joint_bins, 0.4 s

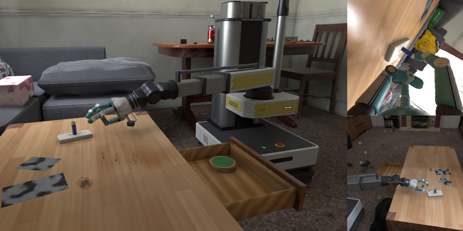R joints 72 119 119 -25 -23 27, 292 -872 151, 13 -93 -36, 5 -35 93, 45, tips 0 28 102, 28 16 146, -27 16 147. Torso joints 115. Camera 1220 -833 451, -92 27 -30, 28 96 -1

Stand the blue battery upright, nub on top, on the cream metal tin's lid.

125 112 112 90 144 165 82 128 128 128 128 128 128 128 128 128 128
